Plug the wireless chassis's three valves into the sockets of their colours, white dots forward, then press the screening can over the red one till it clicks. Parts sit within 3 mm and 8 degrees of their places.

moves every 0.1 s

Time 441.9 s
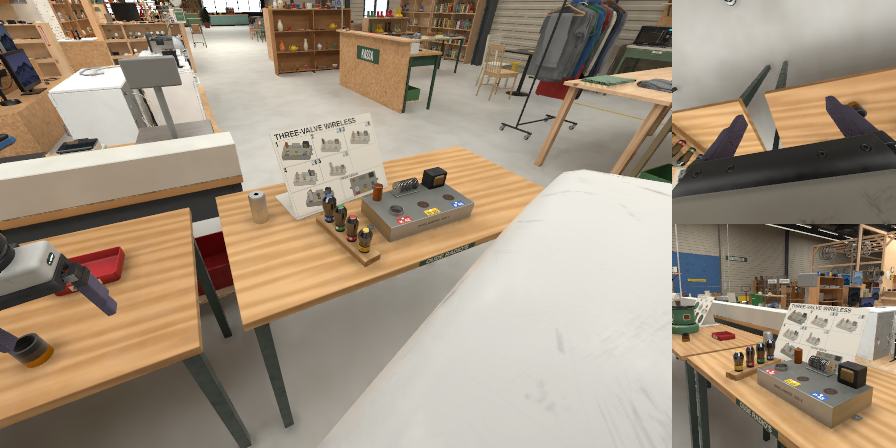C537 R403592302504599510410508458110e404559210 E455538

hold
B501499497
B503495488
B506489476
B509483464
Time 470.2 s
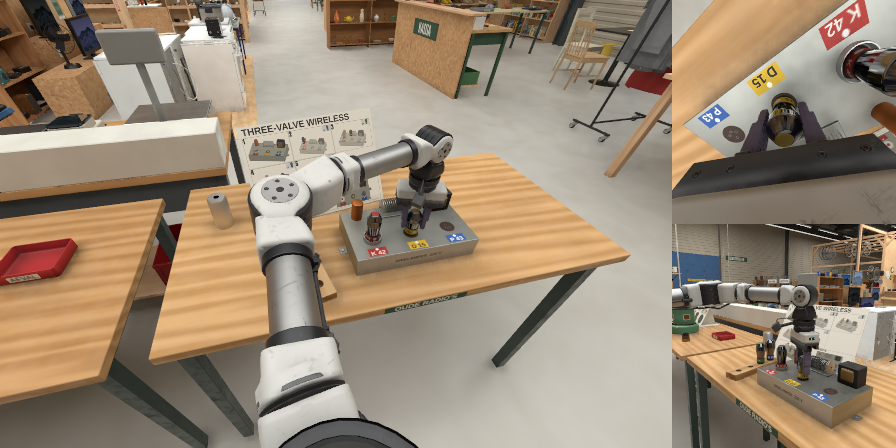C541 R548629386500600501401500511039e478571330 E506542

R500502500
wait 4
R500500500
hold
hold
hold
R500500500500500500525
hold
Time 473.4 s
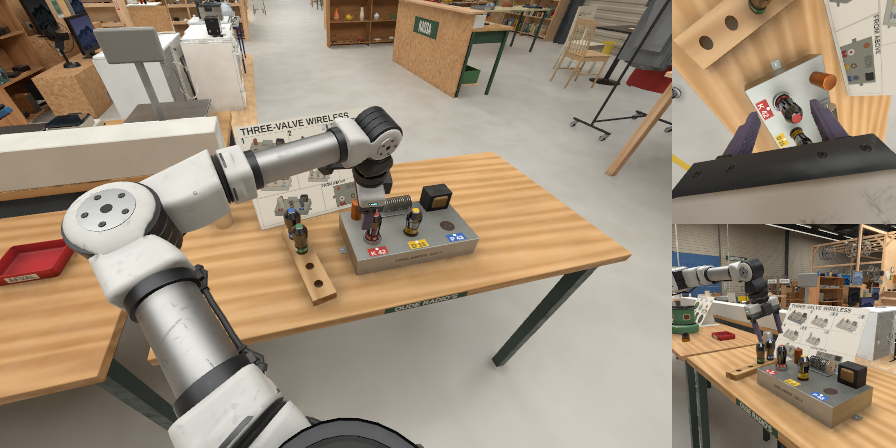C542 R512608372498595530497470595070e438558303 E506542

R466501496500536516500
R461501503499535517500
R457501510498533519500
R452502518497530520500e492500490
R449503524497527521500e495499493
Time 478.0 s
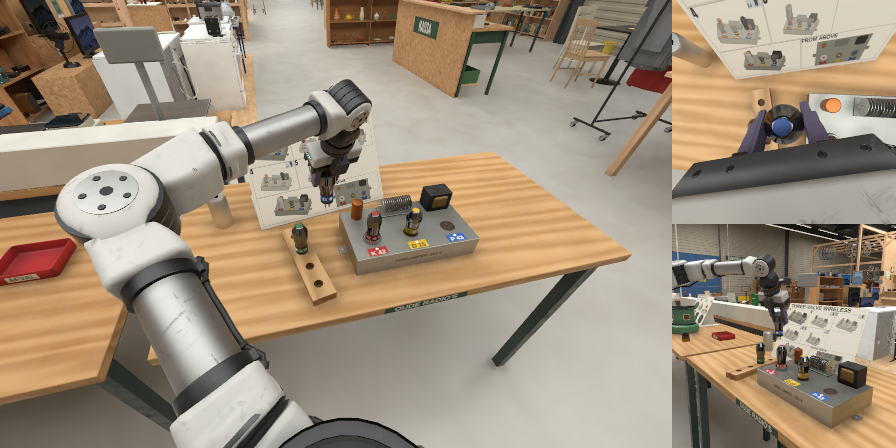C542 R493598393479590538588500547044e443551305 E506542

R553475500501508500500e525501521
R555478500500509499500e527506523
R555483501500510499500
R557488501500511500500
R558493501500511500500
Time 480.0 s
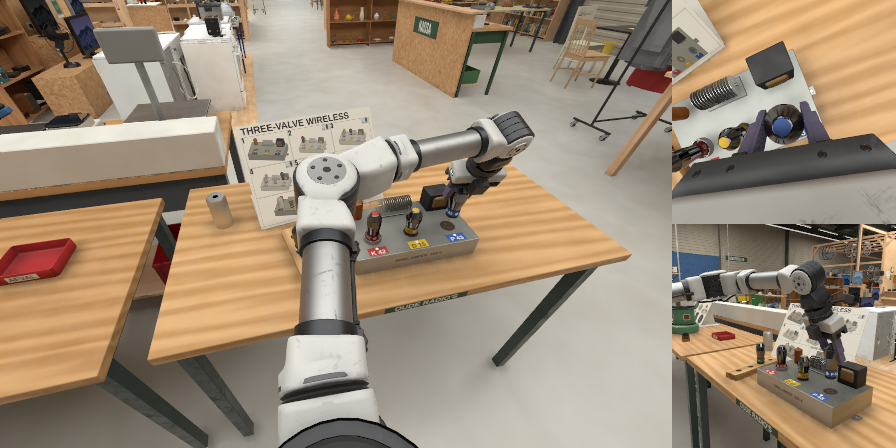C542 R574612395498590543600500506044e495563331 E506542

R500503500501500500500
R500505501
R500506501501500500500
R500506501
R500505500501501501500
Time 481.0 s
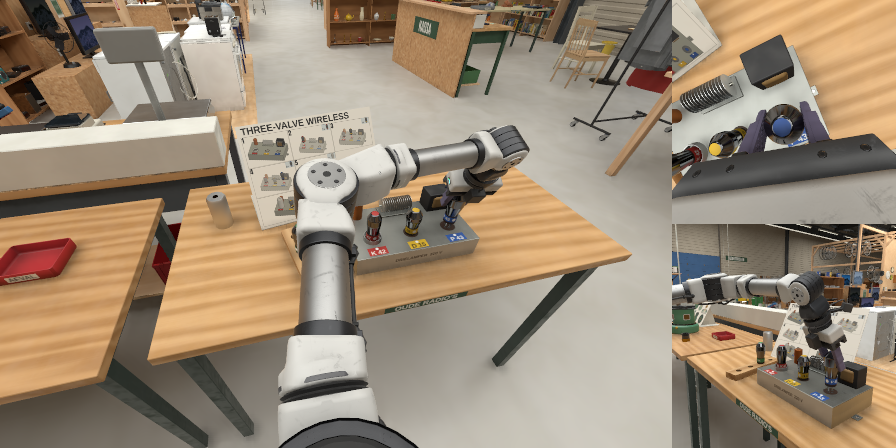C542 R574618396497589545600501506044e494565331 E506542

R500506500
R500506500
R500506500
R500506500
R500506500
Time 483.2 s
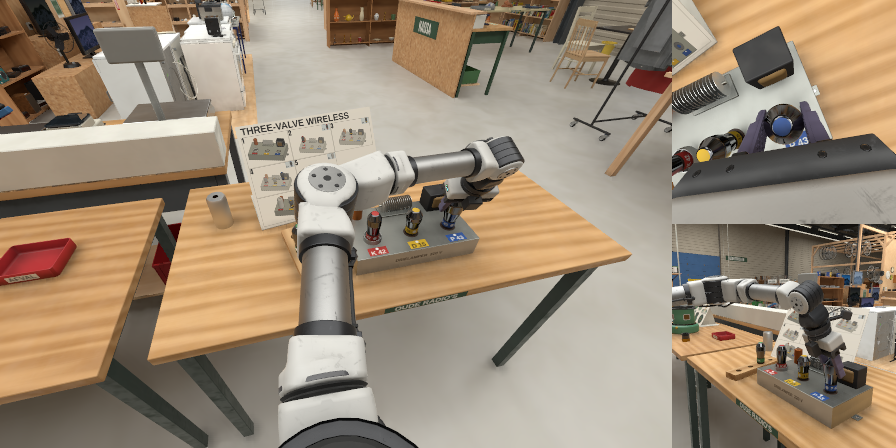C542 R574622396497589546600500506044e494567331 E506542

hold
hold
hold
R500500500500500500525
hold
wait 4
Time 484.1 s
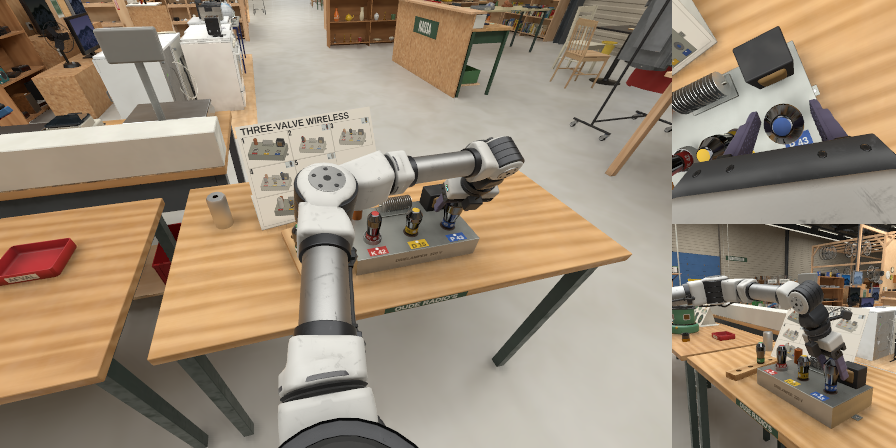C542 R574622396497589546600500505069e494567331 E506542

hold
hold
R500492495499500500517
R499482488
R493471478499499499500
R484467471499499498500
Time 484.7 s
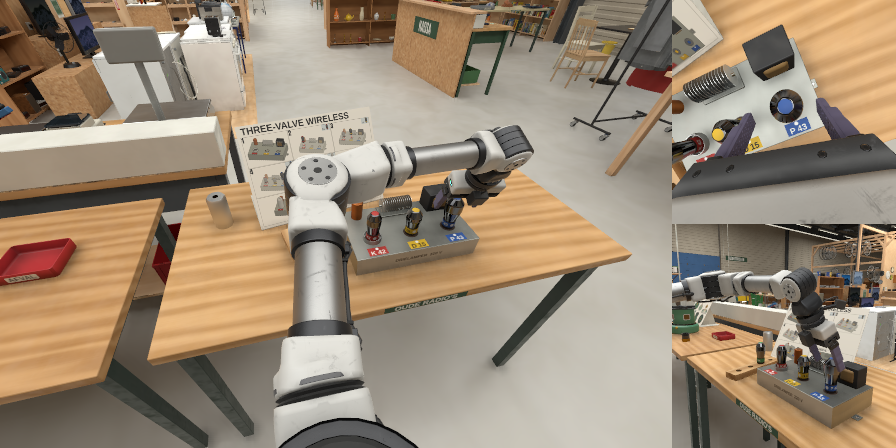C542 R572613389498589545600499506086e491563330 E506542

R471473467498500496500
R460484465497500495500
R452493465497499494500
R450496467497499494500e440503478
R448498470497498495500e442508475
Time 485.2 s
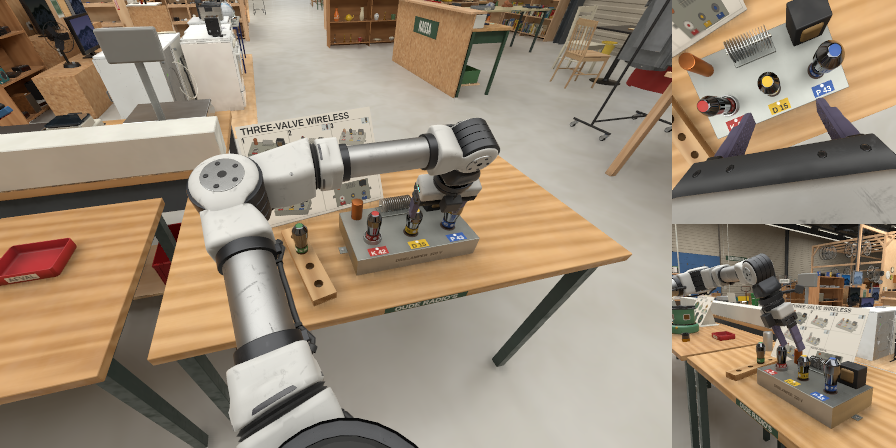C542 R551606371506591542599490507086e464558322 E506542

R447498473497498496500
R444497478497497498500
R442496482498497499500
R441495487499497500500
R440494492499496501500
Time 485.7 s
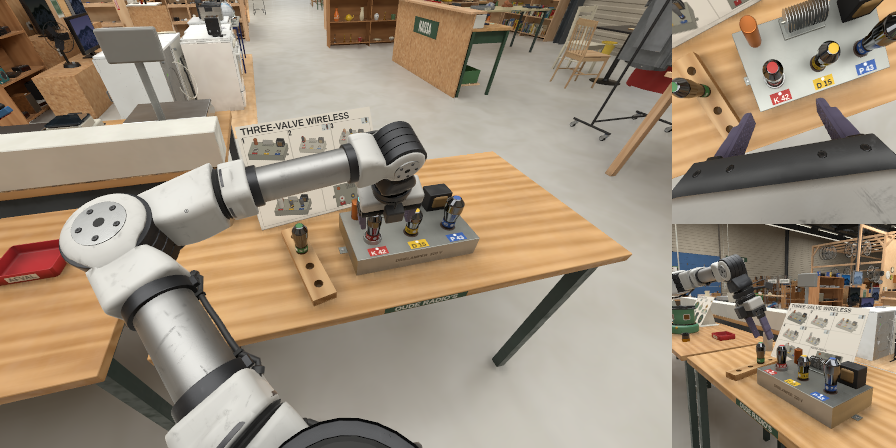C542 R521604361507592540598487513086e437561304 E506542

R439493497499495503500
R439494501500496504500
R440496507500496504500
R440498512500496504500e481506471
R441500516500497504500e485508476
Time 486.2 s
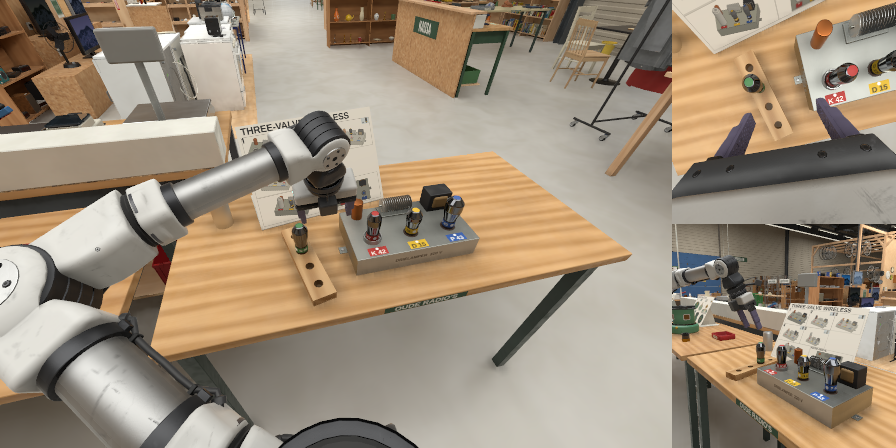C542 R489602364498592539598493520086e423563285 E506542

R442501519501497503500e487508478
R444503521501498502500e490507482
R445505523501498502500e493509488
R445506525501498502500
R446507527501498502500
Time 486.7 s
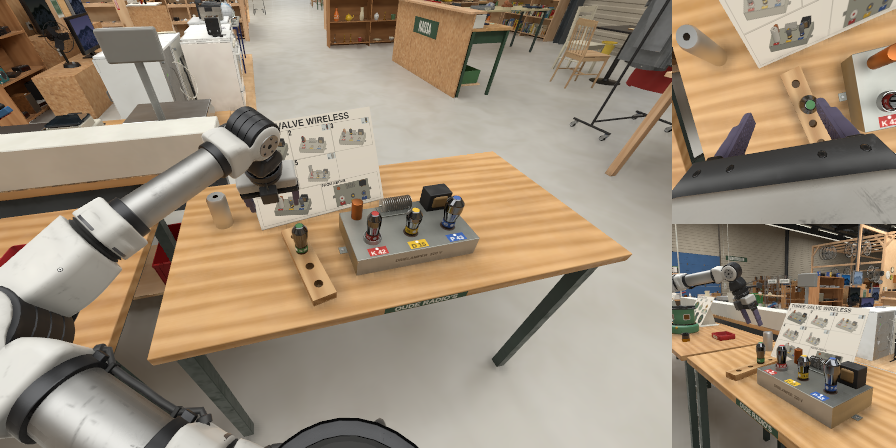C542 R459604376494591540597496523086e418568276 E506542

R447507528
R448508529501499502500
R449509530
R450511530501499502500
R451512531
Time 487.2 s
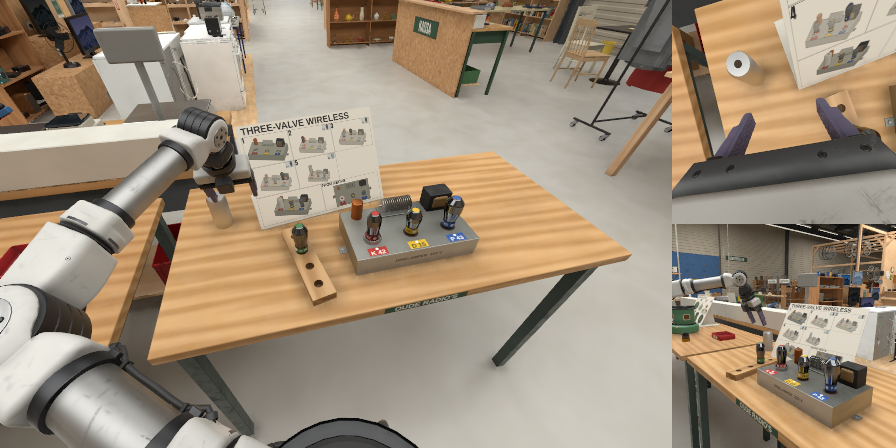C542 R432609391491591541597499525086e419572279 E506542

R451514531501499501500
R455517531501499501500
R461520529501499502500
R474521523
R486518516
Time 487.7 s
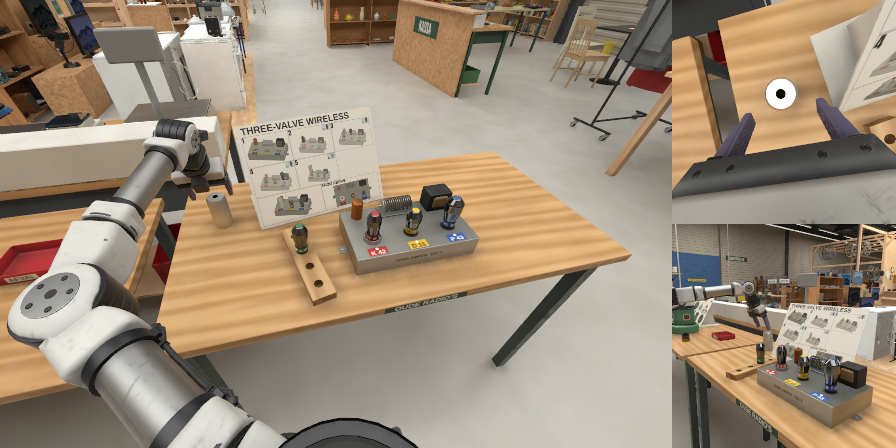C542 R412619404489590541597500526086e424577290 E506542

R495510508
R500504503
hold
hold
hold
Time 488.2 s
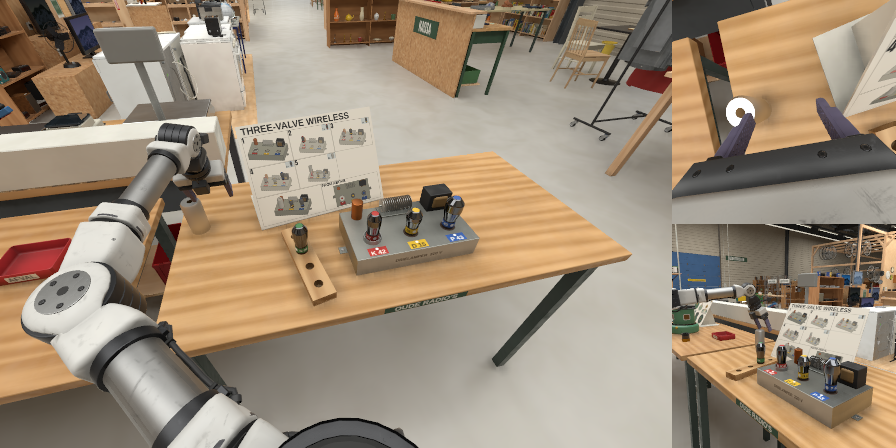C542 R411621405489590542597500526086e425578292 E506542

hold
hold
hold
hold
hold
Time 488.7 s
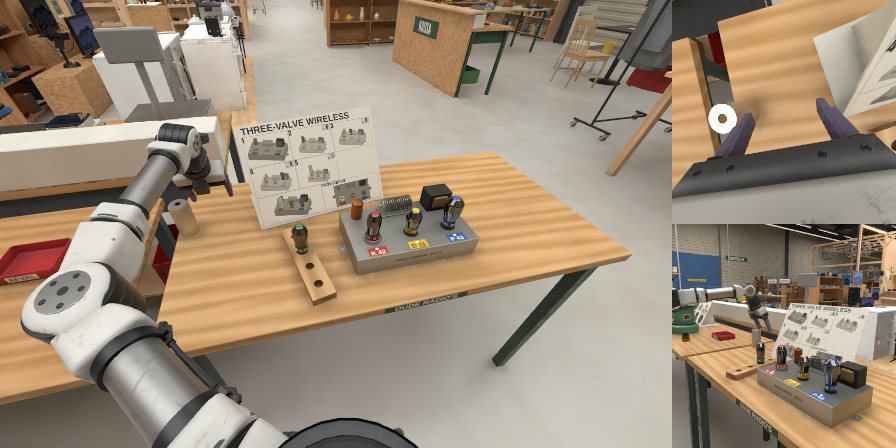C542 R411621405489590542597500526086e425578292 E506542

hold
R492493496500496500500
R483486490501491501500
R475481484501483501500
R471482480501478500500e493491487
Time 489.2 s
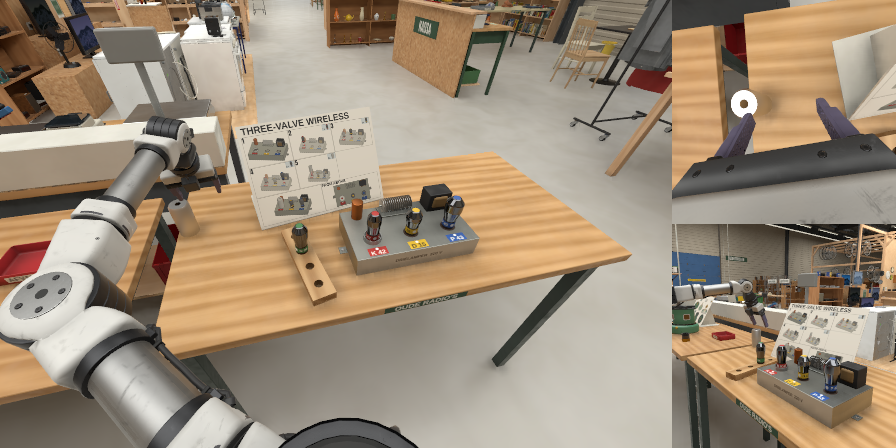C542 R403615401481590540591501542086e423575289 E506542

R464493482501480500500
R461507488501487500500
R470517497500493500500
R484518504
R495512505
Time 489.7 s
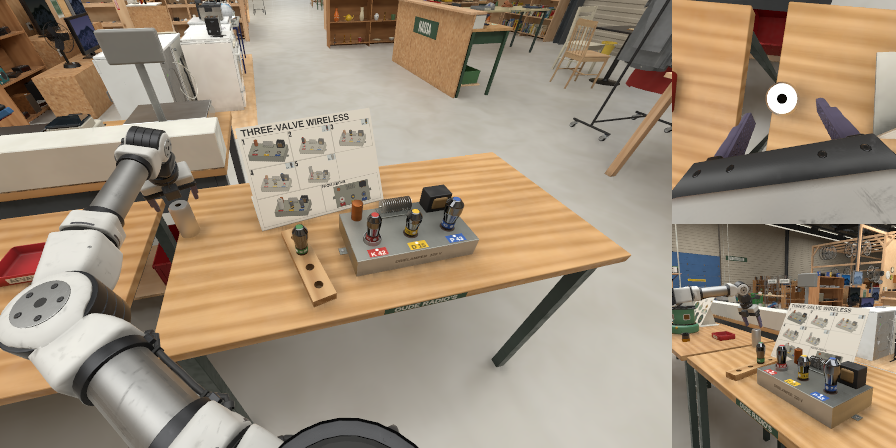C542 R389621397474589537582500557086e422577287 E506542

R499505502500500500500
hold
hold
hold
R497509504
R494519507
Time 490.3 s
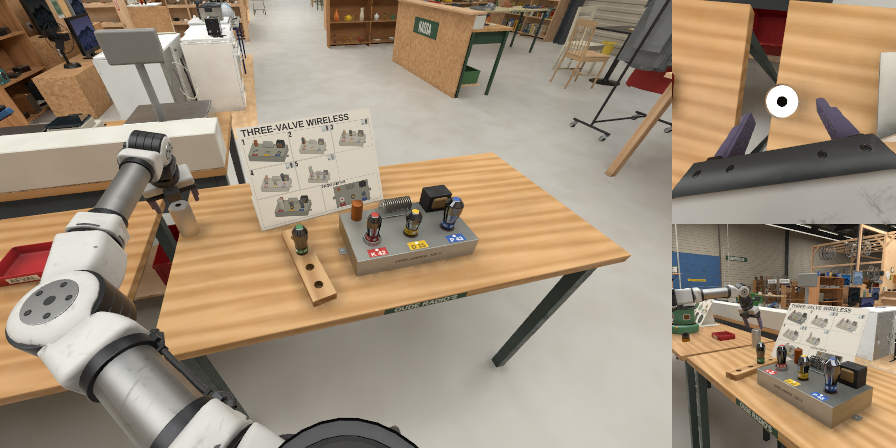C542 R389624399474589537582500557086e423578289 E506542

R492528511
R491530512
R493526510
R495518507
R497509504
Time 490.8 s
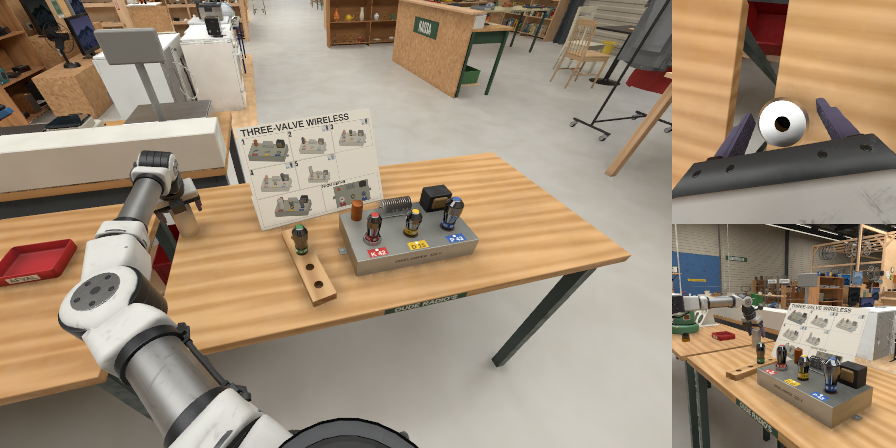C542 R385636403475589537582500557086e428585296 E506542

hold
R500500500
hold
R500500500500500500460
R500500500500500500460
R500500500500500500460
hold
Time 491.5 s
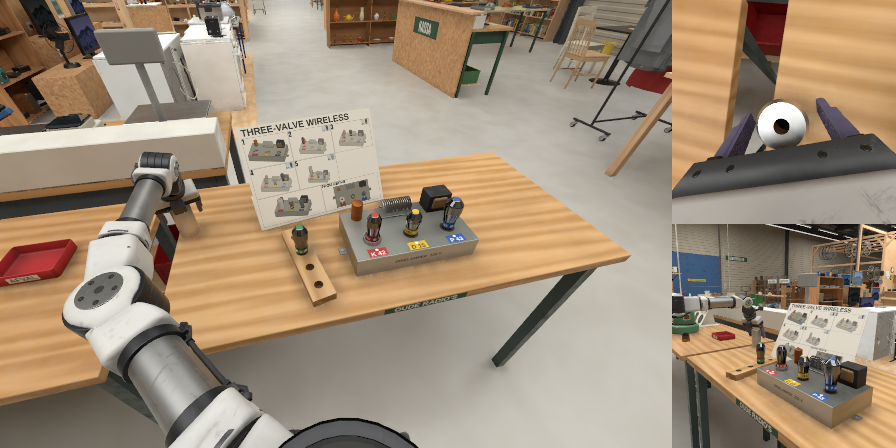C542 R385636404474589537582500557086e428585296 E506542

hold
R500500500500500500460
R500500500500500500460
R500500500500500500490
R500500500500500500490
R500500500500500500490
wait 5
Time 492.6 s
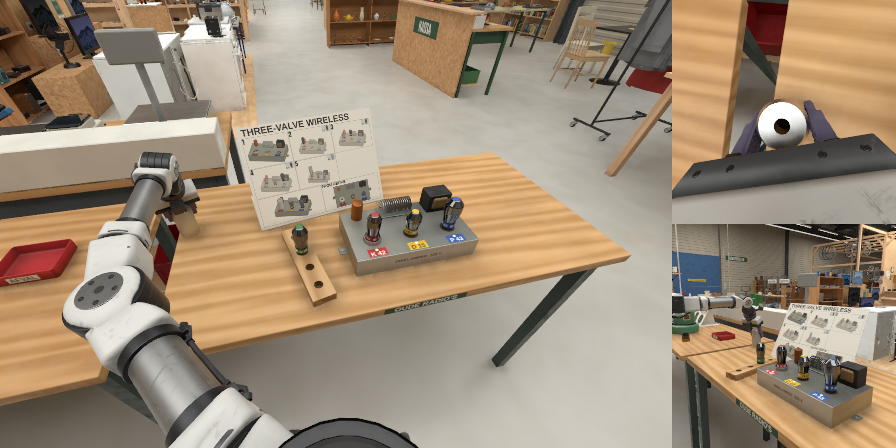C542 R385636404474589537582500557054e428585296 E506542

R500489500
R502477500
R510465498500501500500
R520461496
R534465493500502500500
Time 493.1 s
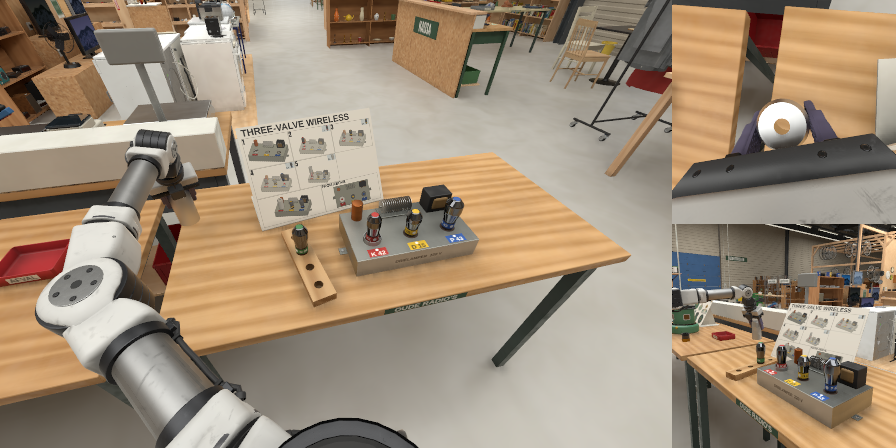C542 R391622403474589537583500556054e426579294 E506542

R547474491500503500500
R554482490499503499500
R556486490499503499500e495494491
R557489490500503499500
R558490490500503500500
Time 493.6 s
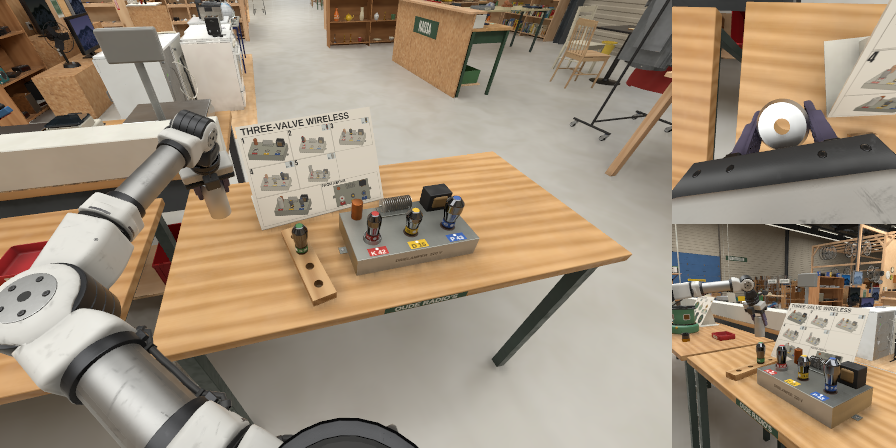C542 R419612397477589539585500552054e422573286 E506542

R557489489500503500500
R557489490499504499500
R556487491499504499500
R557484491500505500500e506492509
R556480491500506500500e507490509
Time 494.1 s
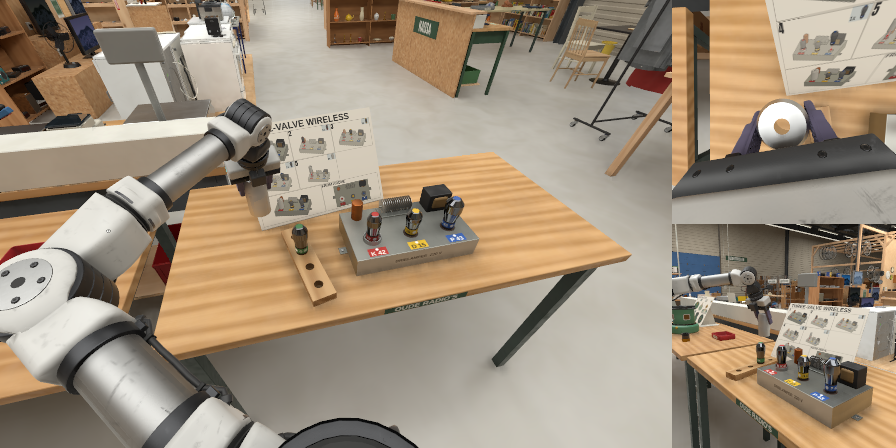C542 R449605392479589540589500545054e424568288 E506542

R554479491500507499500
R553478492499506499500
R554479492499506500500
R556481492500506500500
R556485492500506500500
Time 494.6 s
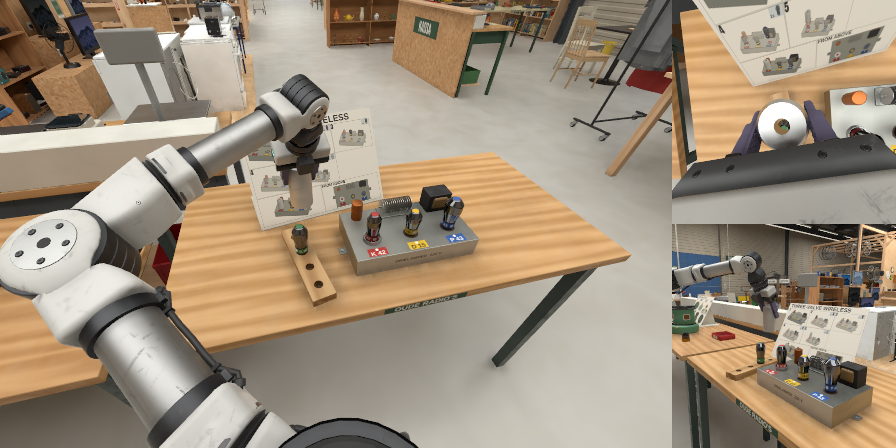C542 R478595388484590542594500535054e430560295 E506542

R556487492500505500500e520491521
R557488491500504500500
R558491491500504499500
R557494492500504499500
R554500492500503500500
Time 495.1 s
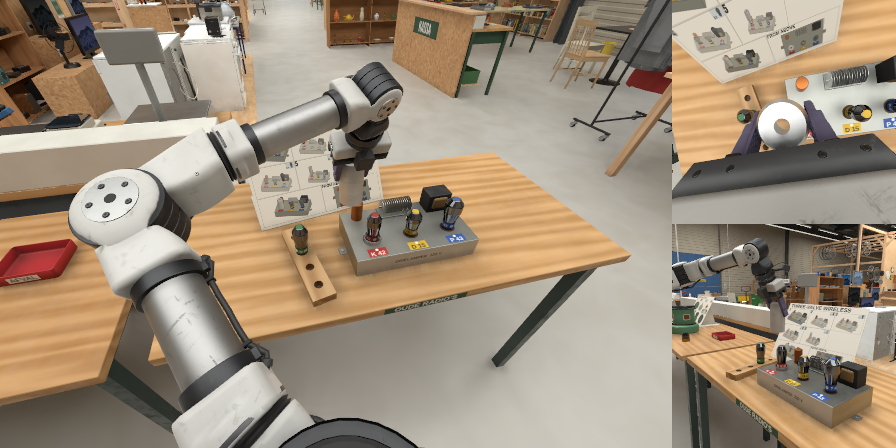C542 R508590384488590543596500528054e442555306 E506542

R549506492500503500500
R534513495
R517516498
R505512499499501500500
hold
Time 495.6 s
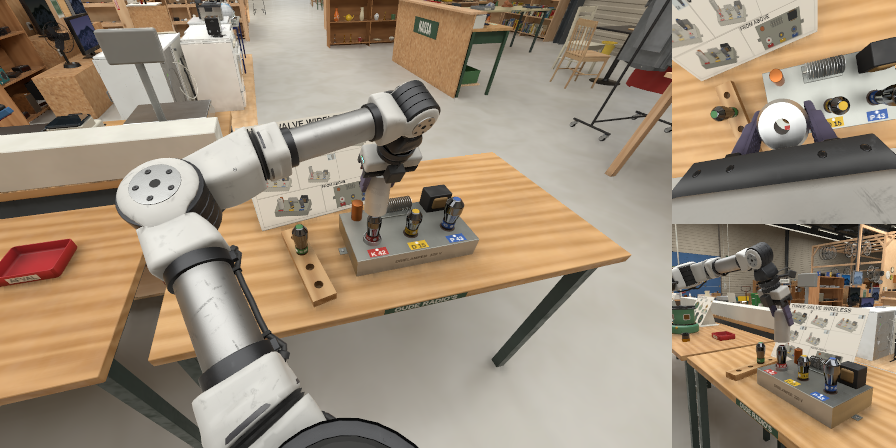C542 R520596382489590543597500525054e450555312 E506542

hold
hold
R500508500501500499500
R500516500
R500521500501500500500e497512502
R500522500e498513503
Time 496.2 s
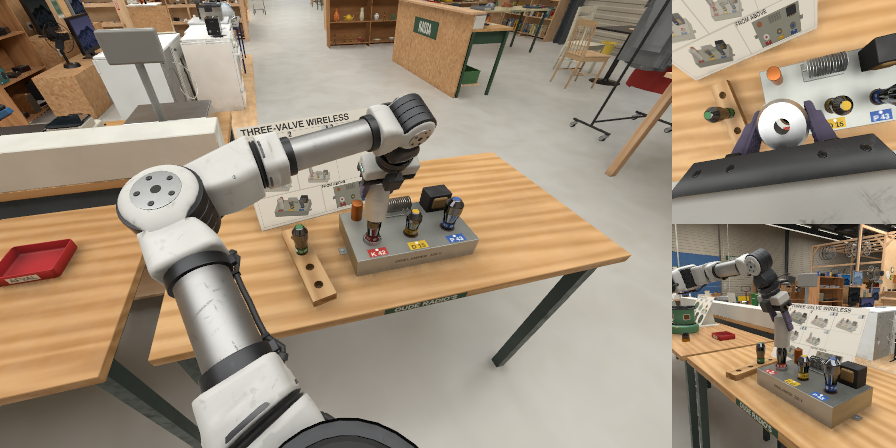C542 R520601382489589543597500525054e449558313 E506542

R500524500
R500524500
R500523500
R500520500
R500515500
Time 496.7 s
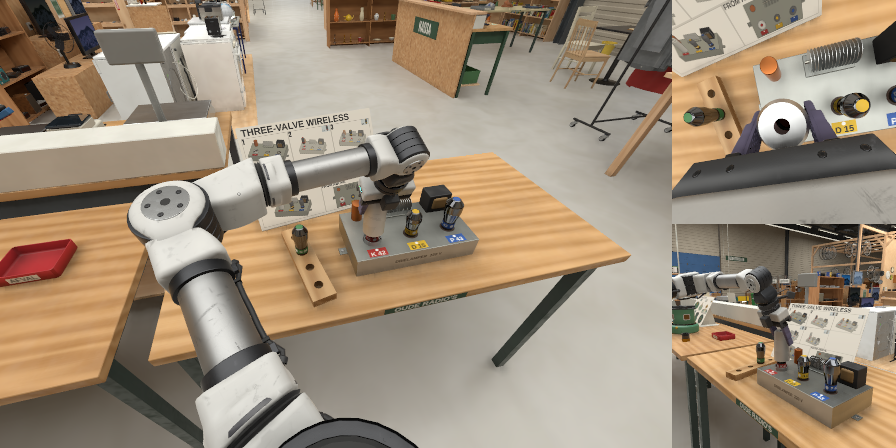C542 R521613382489589544597500525054e448564314 E506542

R500510500
R500505500
hold
R500500500
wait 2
R500502500
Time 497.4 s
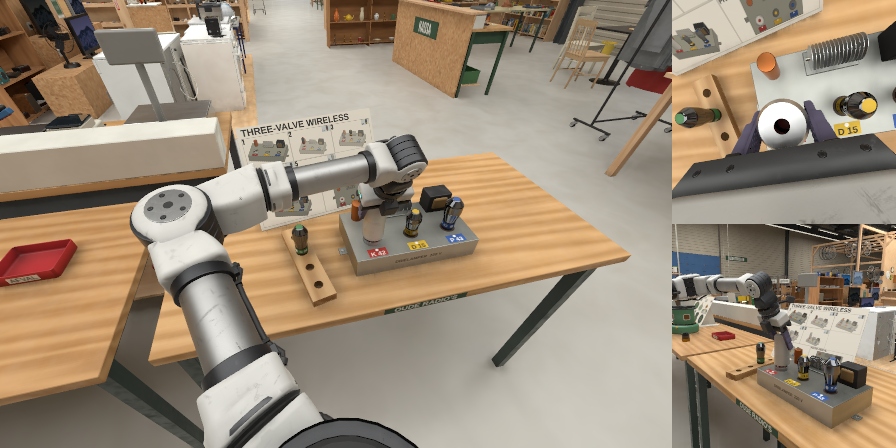C542 R521616382489589544597500525054e448565314 E506542

R500505500
R500506500
R500506500
R500506500
R500506500
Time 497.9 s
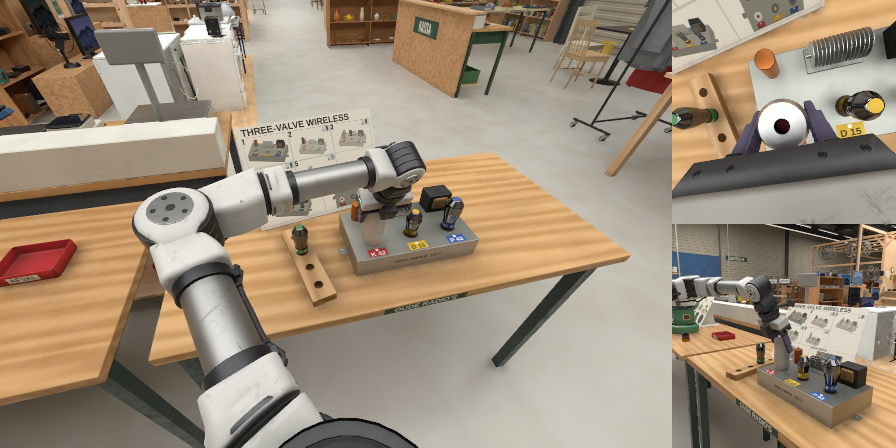C542 R520619382489589544597500525054e448567314 E506542

R500505500
R500505500
R500506500
R500506500
R500508500
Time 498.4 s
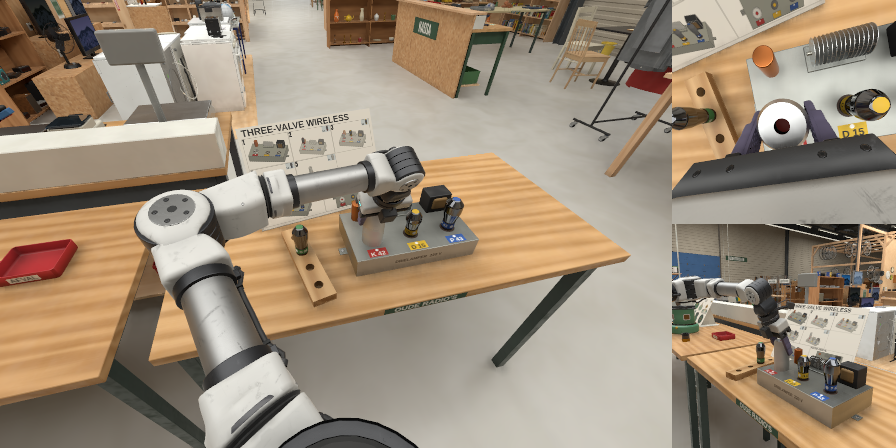C542 R521621382489589544597500525054e448568314 E506542

R500510501
R500512501
R500515501
R500516501
R500502501
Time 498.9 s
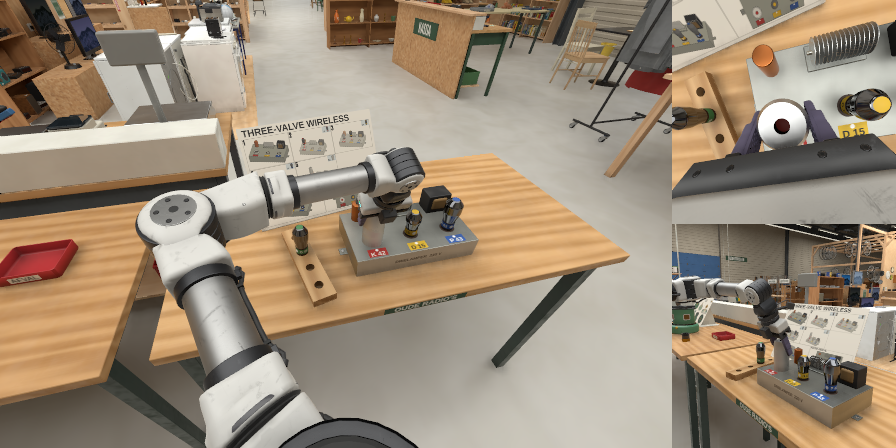C541 R521622383489589544597500525054e448568315 E506542

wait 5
R500500500500500500500
hold
hold
hold
R500500500500500500531
hold
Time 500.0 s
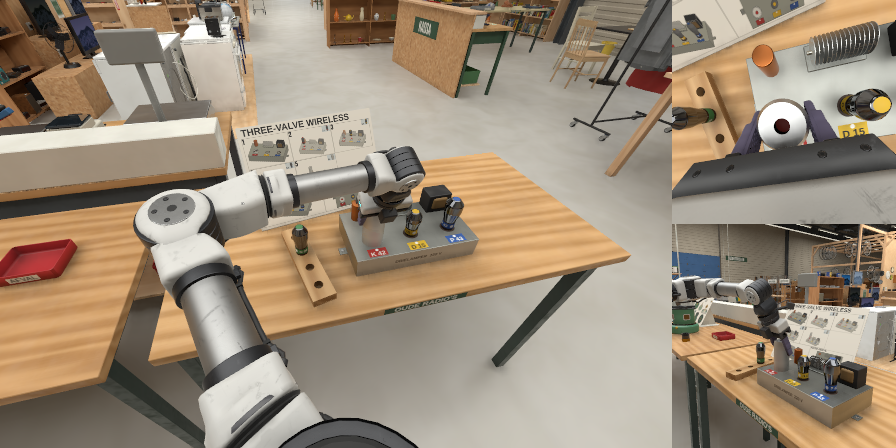C542 R520621382489589544597500525054e448567314 E506542

hold
hold
hold
hold
hold
hold
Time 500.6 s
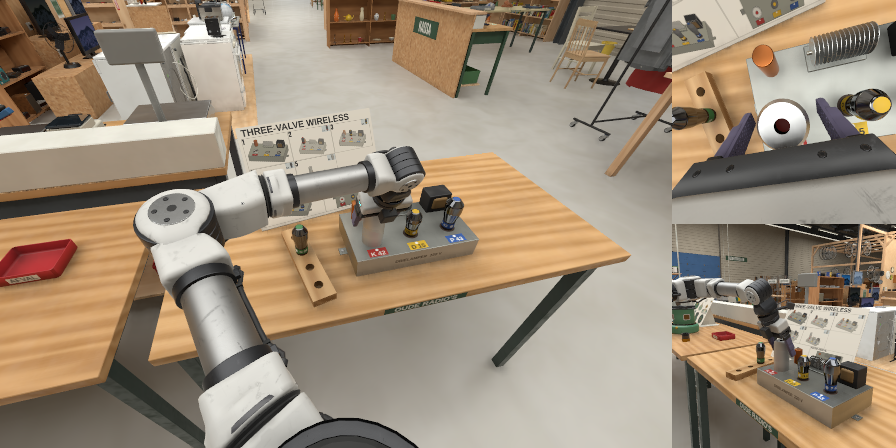C542 R520621382489589544597500525085e448567314 E506542

R501493496
R502484492
R503472485500500499500
R504463479499500498500
R502460472498502496500
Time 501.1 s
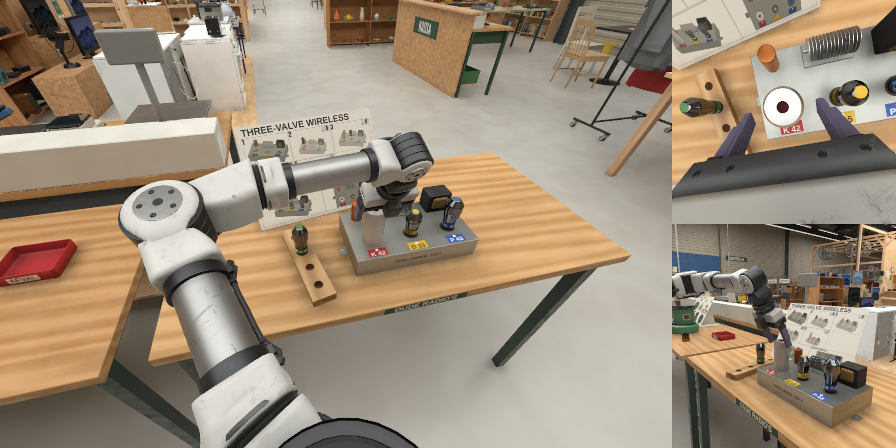C542 R522611376490590543597499525085e446561312 E506542

R500461467498503493500
R498465465498504491500
R498470467498504491500e479502481
R498477473497503492500
R499485481498502494500
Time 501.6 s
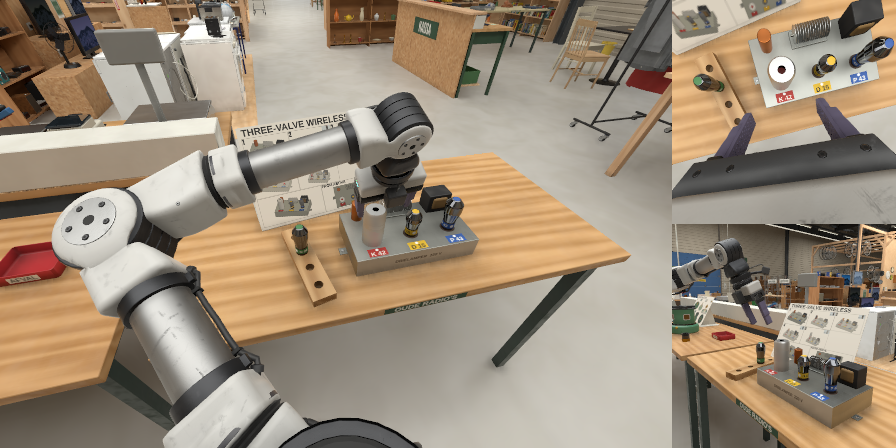C542 R521593360505591541597486520085e437559302 E506542

R499492490
hold
hold
hold
hold
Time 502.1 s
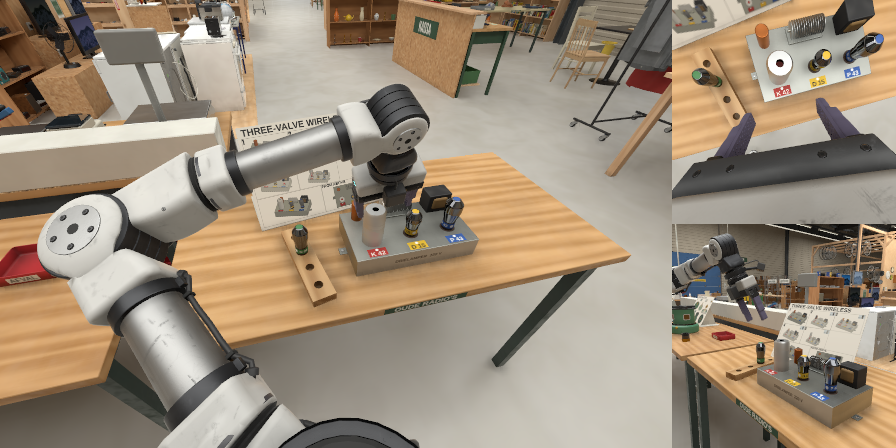C542 R521591357508591540597483519085e435559301 E506542

hold
hold
hold
hold
hold
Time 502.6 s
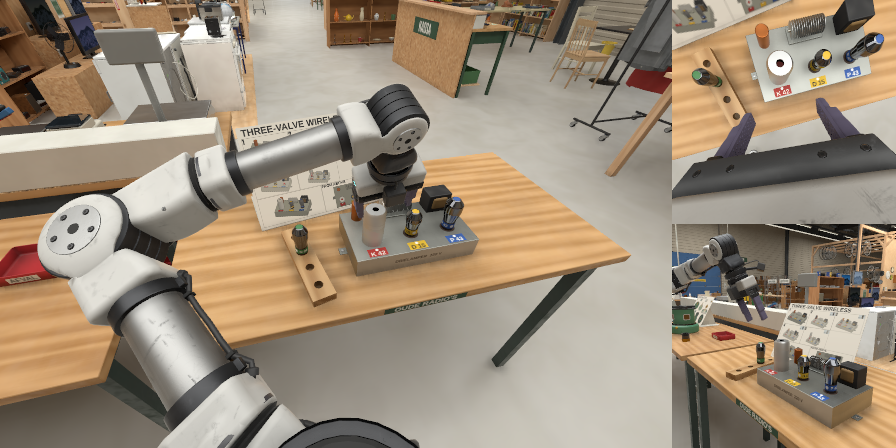C542 R521591357508591540597483519085e435559301 E506542

done
